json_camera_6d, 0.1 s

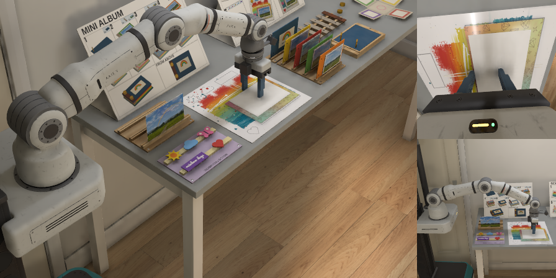R 141 -157 2161, 4 80 60, 74 38 -55, 54. Base. Camera 1286, 1 -77 -64
{"arm": {"position": [0.141, -0.157, 2.161], "rotation": [0.671, -0.466, 0.577, 0.741, 0.382, -0.552], "gripper": 0.054}, "base": [0.000, 0.000, 0.000]}

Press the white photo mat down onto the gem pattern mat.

{"arm": {"position": [0.137, -0.164, 2.162], "rotation": [0.670, -0.466, 0.577, 0.741, 0.380, -0.554], "gripper": 0.054}, "base": [0.000, 0.000, 0.000]}
